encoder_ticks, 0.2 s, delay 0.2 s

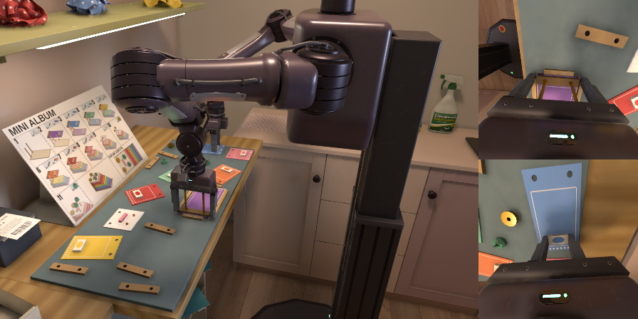R joints 95 62 -124 100 -60 -3 -56, 434 -342 27, 0 0 -100, 5 -100 0, 39. L joints 93 24 -121 112 -61 -9 84, 369 82 31, 0 1 -100, 100 -2 0, 95. Torso joints 791. Base. Camera 68 868 615, 20 -87 -46, -97 -23 2
3127,2756,638,3190,1363,2015,1408,39,3103,2321,672,3318,1350,1949,3000,95,791,0,0,2048

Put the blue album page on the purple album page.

3144,2766,645,3204,1342,2019,1412,28,3118,2329,683,3333,1336,1960,3008,95,791,0,0,2048
